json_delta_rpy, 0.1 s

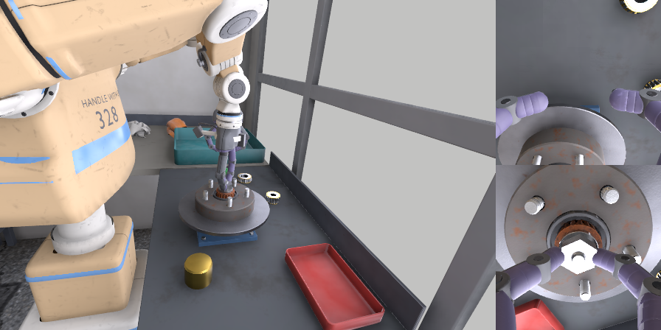R 342 2 136, 0 0 -100, 46 89 0, 23, tips 0 -20 145, 0 19 146. L 375 192 150, 0 0 -100, 100 2 0, 48, tips 0 33 131, 0 -32 131. Base. Camera 233 -570 427, 25 89 -38, 97 -24 8

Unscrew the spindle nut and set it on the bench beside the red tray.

{"right": {"position": {"x": -0.4, "y": -0.6, "z": 0.0}, "rotation": {"roll": 0.0, "pitch": 0.0, "yaw": 12.6}, "grip": 0.07}, "left": {"position": {"x": -0.2, "y": -0.3, "z": 0.3}}}
